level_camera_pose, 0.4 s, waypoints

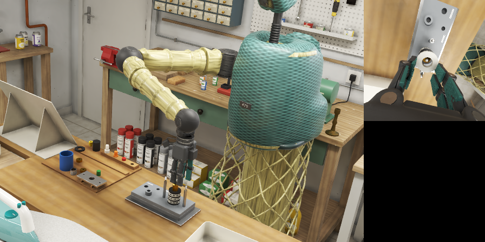R 79 882 1528, 0 100 1, 56 0 83, 45. Camera 1042, 4 39 92, 100 -9 0
R520720632500600501556500583045

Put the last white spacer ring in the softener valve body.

R520723632500600500556500583042
